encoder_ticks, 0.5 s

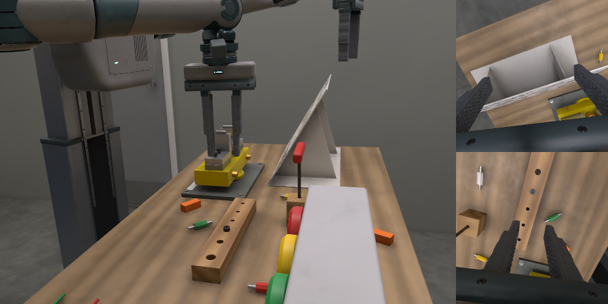R joints 84 49 -86 111 -94 91 -47, 565 -257 184, 0 1 -100, -95 -33 0, 39. L joints 103 31 -92 76 99 -97 46, 706 217 338, 0 0 -100, 0 -100 0, 128. Torso joints 775. Base. Camera 915 -899 387, -45 85 -27, 89 46 -4
3005,2605,1071,3316,983,3080,1517,39,3215,2403,1005,2917,3177,942,2567,128,775,0,0,2048

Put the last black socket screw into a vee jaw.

2939,2629,1044,3246,922,3010,1416,39,3216,2402,1006,2915,3177,941,2567,128,774,0,0,2048
